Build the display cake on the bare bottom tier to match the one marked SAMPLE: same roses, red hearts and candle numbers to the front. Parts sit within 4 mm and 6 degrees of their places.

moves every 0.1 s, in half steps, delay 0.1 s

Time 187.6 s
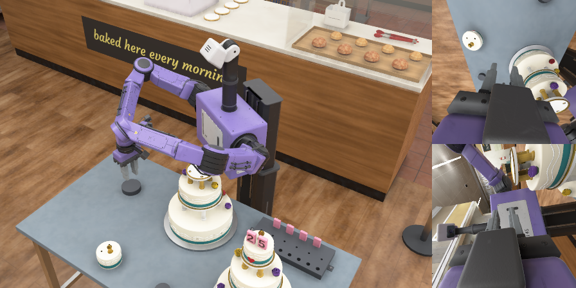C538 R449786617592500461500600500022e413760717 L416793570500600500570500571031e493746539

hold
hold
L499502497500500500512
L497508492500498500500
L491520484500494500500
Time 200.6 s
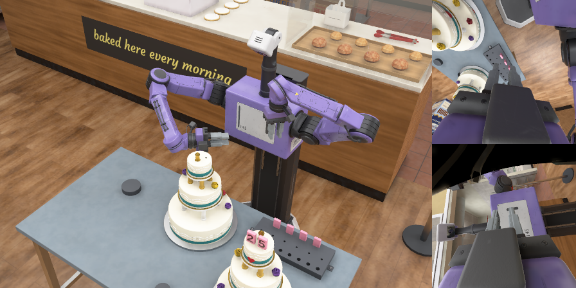C538 R510786619600500508500600500022e432760691 L554771598500600499596500527024e631745578

L546588436500476500500
L550598431500472500500
L552602428500472500500
L552602426500470500500
L552602426500470500500
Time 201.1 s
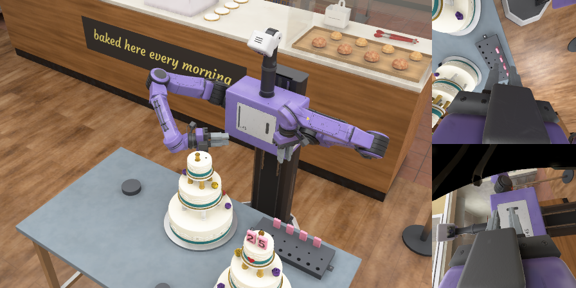C538 R510786619600500507500600500022e432760691 L565792584499600500589501545024e644764577

L552602426500470500500
L552604428498470499500
L550608431499470497500
L546612436499470497500
L542616441498470499500
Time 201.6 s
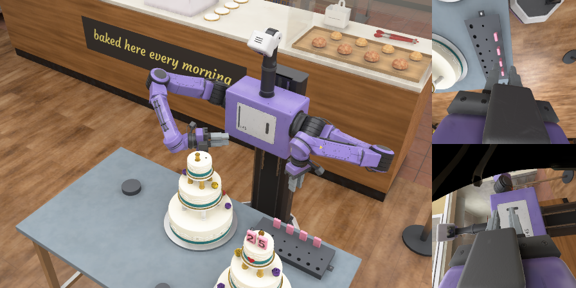C538 R510786619600500507500600500022e432760691 L576815569500600501577500564024e655784584

L535620447498470499500
L533624453498470499500
L529620458498472499500
L528612461498474499500
L521588467497480501500
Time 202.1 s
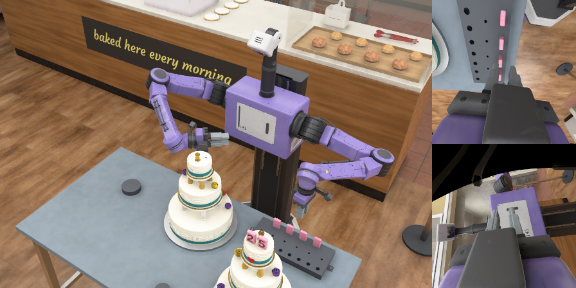C538 R510786619600500508500600500022e432760691 L583841559500600501562499579024e659795591

L516562476497486501500
L508532486497492501500
hold
hold
L500500500
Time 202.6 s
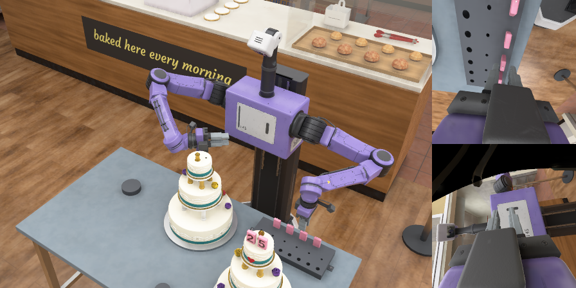C538 R510786619600500508500600500022e432760691 L585849556500600500556500583024e660796593

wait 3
L500512500
L500524500
L501542498
L499550497
L500550500
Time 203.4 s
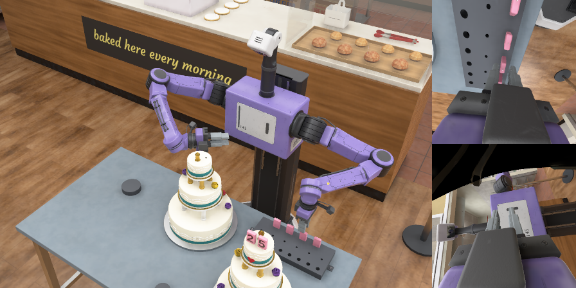C538 R510786619600500508500600500022e432760691 L585853556500600500556500583024e660796593

L500540500500500500500
L500524500
hold
hold
L500500500500498500476
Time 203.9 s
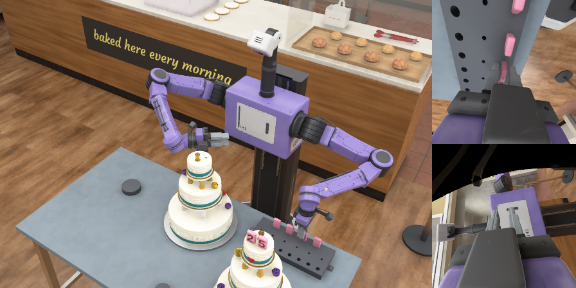C538 R510786619600500508500600500022e432760691 L585860555500600500556500583024e660796592

hold
hold
hold
L499496502
L499484502
L499468502
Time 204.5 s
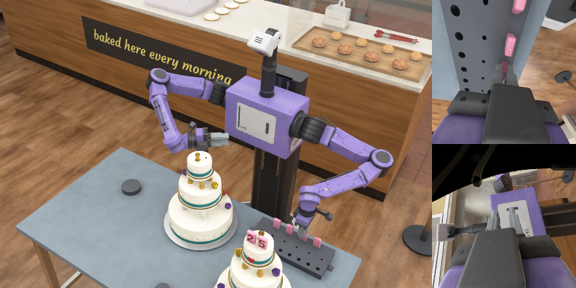C538 R510786619600500508500600500022e432760691 L585860555500600500556500583011e660796592

L500436500
L497410501
L483392504
L465392512
L439398519
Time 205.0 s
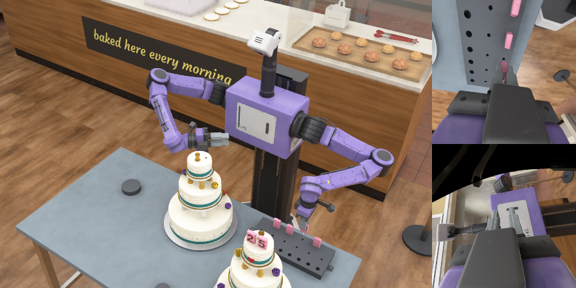C538 R510786619600500508500600500022e432760691 L583844556500600499555501583011e659793590

L418406528
L406410532
L401412535
L401412535
L399412534
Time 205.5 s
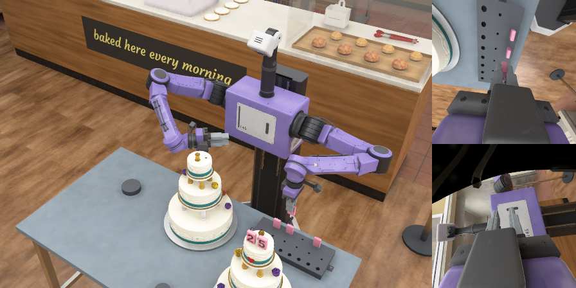C538 R510786619600500508500600500022e432760691 L568826561501600499556500583011e650778578

L398412536
L398412536e406406472
L398412536
L398412536
L399412534
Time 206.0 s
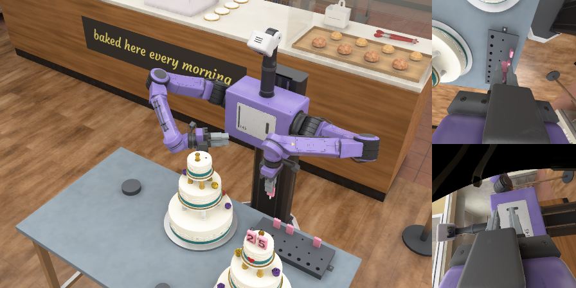C538 R510786619600500508500600500022e432760691 L547807568501600499556500583011e630757570

L399412534
L399412534e399434517
L398412536
L398412536
L399412534
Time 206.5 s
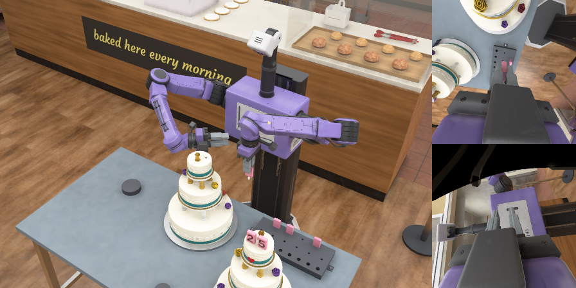C538 R510786619600500508500600500022e432760691 L523786576501600500556500583011e604738574

L399414534
L399414534e394464547
L398416536
L396420535
L394428536
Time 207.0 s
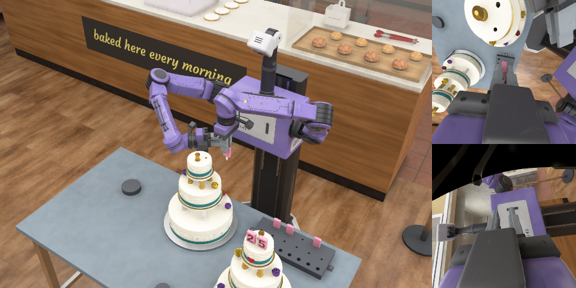C538 R510786619600500508500600500022e432760691 L501767583501600500556500583011e581729585

L392438535
L399458534
L412482528
L440506517
L467518509
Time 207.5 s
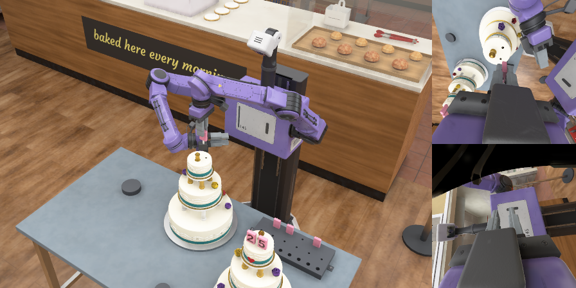C538 R510786619600500508500600500022e432760691 L482757590501600500556500583011e560731598

L489516502
hold
L500502500
hold
hold
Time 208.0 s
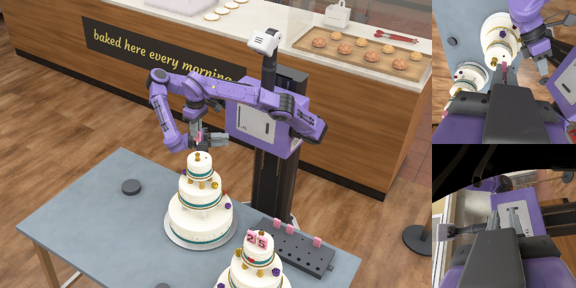C538 R510786619600500508500600500022e432760691 L478760591500600500556500583011e556733600

hold
hold
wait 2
L500510500
L502522501
L503540499502502501500e515506472
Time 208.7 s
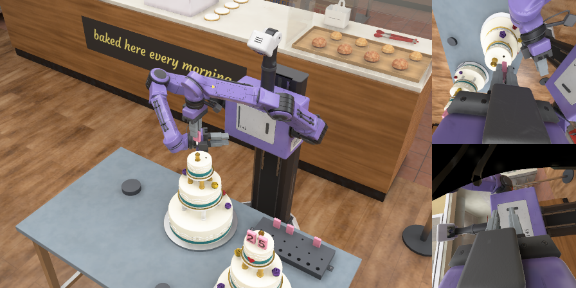C538 R510786619600500508500600500022e432760691 L477761591500600499556500583011e557733599

L503552499e517508466
L503552497e514508469
L501542498500500500500e511504478
L502534501
L501530503
